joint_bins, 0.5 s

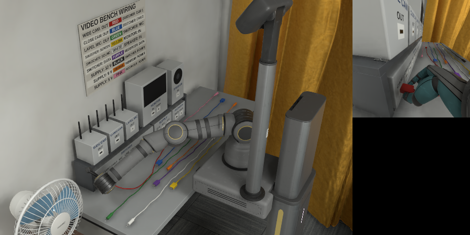R joints -34 88 44 42 84 -96 7, 528 293 43, 68 -9 -73, -12 -99 1, 9, tips 10 26 104, 12 57 106, 5 38 52. Torso joints 590. Base. Camera -455 1284 1174, 46 -72 -52, -84 -54 0

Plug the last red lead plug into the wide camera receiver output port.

143 101 134 177 134 118 144 60 129 121 129 128 132 128 128 128 132 128 128 128 128
